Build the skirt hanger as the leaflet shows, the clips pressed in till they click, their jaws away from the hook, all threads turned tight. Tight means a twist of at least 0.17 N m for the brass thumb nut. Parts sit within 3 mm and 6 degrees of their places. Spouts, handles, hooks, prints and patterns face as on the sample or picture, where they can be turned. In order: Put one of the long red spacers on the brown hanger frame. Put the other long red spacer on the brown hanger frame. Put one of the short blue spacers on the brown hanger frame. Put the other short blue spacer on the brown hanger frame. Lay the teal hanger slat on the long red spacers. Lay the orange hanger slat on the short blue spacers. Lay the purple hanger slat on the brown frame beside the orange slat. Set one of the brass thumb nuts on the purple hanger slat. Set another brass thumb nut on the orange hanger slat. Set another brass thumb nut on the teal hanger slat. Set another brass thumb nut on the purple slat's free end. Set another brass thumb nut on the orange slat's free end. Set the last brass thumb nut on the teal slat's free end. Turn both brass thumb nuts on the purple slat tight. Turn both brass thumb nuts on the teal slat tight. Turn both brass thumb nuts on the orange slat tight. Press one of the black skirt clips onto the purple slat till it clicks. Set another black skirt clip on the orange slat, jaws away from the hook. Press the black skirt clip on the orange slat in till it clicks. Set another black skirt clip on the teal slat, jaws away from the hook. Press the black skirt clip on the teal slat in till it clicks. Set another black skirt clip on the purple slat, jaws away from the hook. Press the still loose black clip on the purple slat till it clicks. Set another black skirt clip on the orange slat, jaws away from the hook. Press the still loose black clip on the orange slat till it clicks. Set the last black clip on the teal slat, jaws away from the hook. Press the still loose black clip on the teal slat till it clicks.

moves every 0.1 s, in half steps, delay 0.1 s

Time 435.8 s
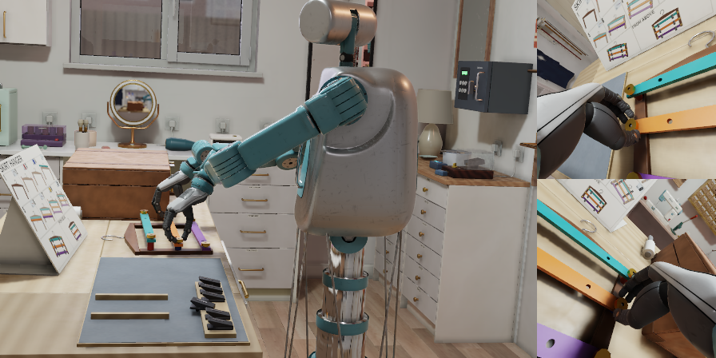C509 R428620823500600500400500493019t515531623i523565624m506565624e520569849 L445620745500600500574500567021t516471624i523434625m506434624e482560693

Ri499494499 Lt500498500i500501500m500501500
Rt501515495 Lt501490498i499503499m500503499
Lt502483496i498506498m500506497
Lt502484495i499507497m500507496
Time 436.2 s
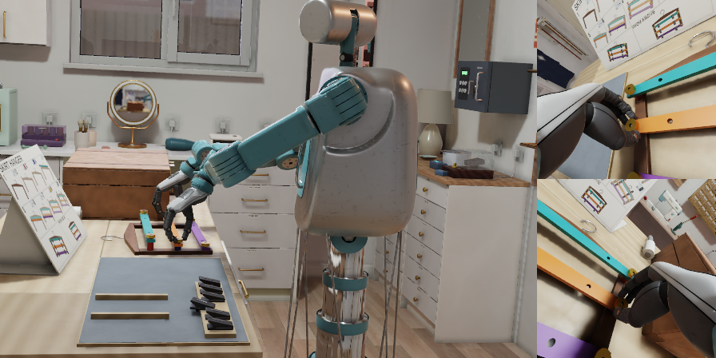C509 R428620823500600500400500493016t516532624i523563625m506564625e520569849 L445619745500600500574500567019t515471624i524436625m506436625e481560693

R500500500 Lt502484495i499509497m499508497
R500500500500502500500 L500500500500502500500m499508497
R500500500500508500500 L500500500500506500500
R500500500500516500500 L502500499500510500500
R500500500500518500500 L502498499500512500500
